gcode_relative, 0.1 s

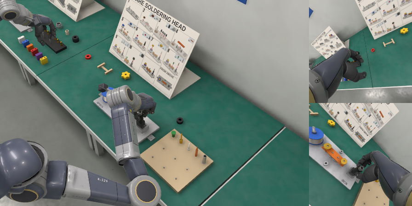R 541 -105 93, 0 0 -100, 98 20 0, 14, tips 15 32 124, 24 62 125, 6 59 125, -10 43 56, -22 42 51. L 477 399 193, 0 0 -100, -97 -26 0, 33, tips 15 -23 125, 23 -70 125, 7 -70 126, -10 -40 66, -21 -39 60. Base. Camera 10 -756 1097, 45 49 -74, 73 -68 0

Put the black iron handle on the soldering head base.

T1 G91 G1 X1.3 Y-1.5 Z0.1 A0.2 B-0.2 C-0.3 S0.0
T2 G91 G1 X0.0 Y0.0 Z0.0 A0.0 B0.0 C0.0 S32.5
